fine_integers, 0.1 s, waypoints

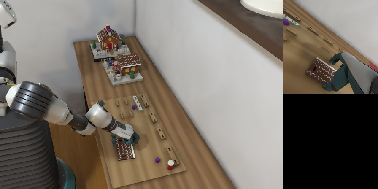R 525 -322 49, 0 1 -100, 99 -10 0, 68, tips 15 5 124, 24 88 125, 7 88 125, -10 40 66, -22 39 60. Base. Camera 320 -1135 955, 26 75 -60, 95 -30 3
52528,-32157,4890,-23311,-21009,-117,6784,1471,542,12446,2361,8839,12528,667,8813,12514,-1020,4044,6567,-2163,3933,5974,0,0,0

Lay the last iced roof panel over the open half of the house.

52549,-32146,3947,-23314,-21000,-120,6814,1488,541,12444,2358,8858,12527,661,8781,12519,-1034,4060,6521,-2140,3902,5981,1,15,0
